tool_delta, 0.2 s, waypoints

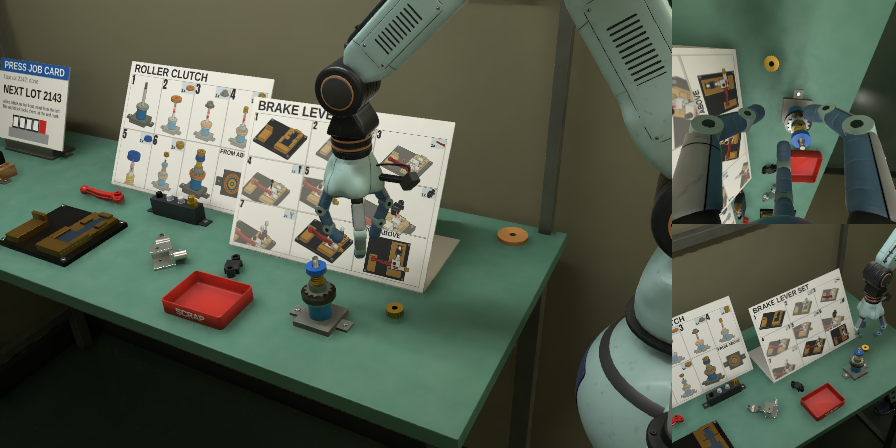R -5 557 904, 0 100 0, -82 0 -57, 50, tips 0 -33 147, 28 16 146, -29 16 147. Base. Camera 714, -3 50 86, 100 7 0

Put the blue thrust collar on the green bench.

R474538502500500495501t500499500i500500500m500501499 B500500500
